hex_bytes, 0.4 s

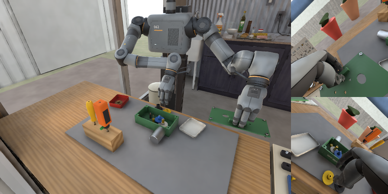R 101 460 699, 0 100 0, -56 0 -83, 22, tips 17 28 123, 25 66 125, 6 66 125, -13 40 66. L 331 384 430, 0 100 0, 56 0 83, 6, tips 18 -37 124, 25 -60 124, 6 -58 124, -13 -38 60. Camera 548, -2 53 85, 100 4 0

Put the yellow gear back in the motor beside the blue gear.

803804824800800800C49800800800800800800800800800800800800800800800800800800FFF800800800800800800800800800800800800
